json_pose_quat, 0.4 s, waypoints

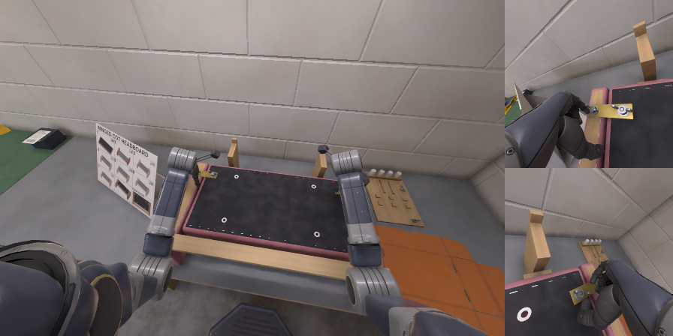R 582 -264 187, 0 0 -100, 64 -77 0, 18, tips 17 24 106, 17 70 108, 6 44 74, -10 40 66, -21 39 59. L 554 318 173, 0 0 -100, -84 -55 0, 45, tips 15 -3 125, 14 -83 126, 6 -44 74, -10 -40 66, -21 -39 59. Base. Camera 110 12 769, 66 10 -75, 16 -99 0
{"right": {"position": [0.582, -0.264, 0.187], "rotation": [0.001, -0.940, -0.342, -0.001], "gripper": 0.018, "thumb": [0.017, 0.024, 0.106], "index": [0.017, 0.070, 0.108], "middle": [0.006, 0.044, 0.074], "ring": [-0.010, 0.040, 0.066], "little": [-0.021, 0.039, 0.059]}, "left": {"position": [0.554, 0.318, 0.173], "rotation": [0.001, 0.880, -0.474, 0.001], "gripper": 0.045, "thumb": [0.015, -0.003, 0.125], "index": [0.014, -0.083, 0.126], "middle": [0.006, -0.044, 0.074], "ring": [-0.010, -0.040, 0.066], "little": [-0.021, -0.039, 0.059]}, "base": [0.000, 0.000, 0.000]}

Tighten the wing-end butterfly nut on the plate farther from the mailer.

{"right": {"position": [0.582, -0.263, 0.186], "rotation": [0.000, -0.940, -0.342, 0.000], "gripper": 0.017, "thumb": [0.018, 0.025, 0.106], "index": [0.017, 0.070, 0.107], "middle": [0.006, 0.044, 0.073]}, "left": {"position": [0.571, 0.303, 0.173], "rotation": [0.001, 0.885, -0.465, 0.002], "gripper": 0.050, "index": [0.014, -0.093, 0.125], "middle": [0.007, -0.043, 0.074]}}
